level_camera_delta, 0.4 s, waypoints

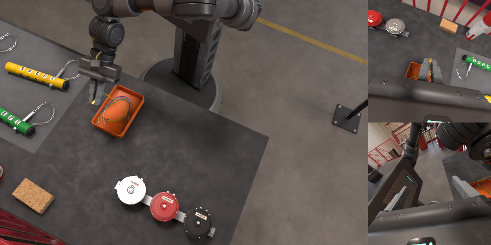R -184 675 755, 88 37 -29, -37 17 -91, 110. L -207 823 448, -22 75 -62, -94 0 33, 7. Base. Camera 1017, 7 90 42, 100 -8 0

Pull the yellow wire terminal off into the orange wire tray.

R500501499 L509606516501486500493 B500500500
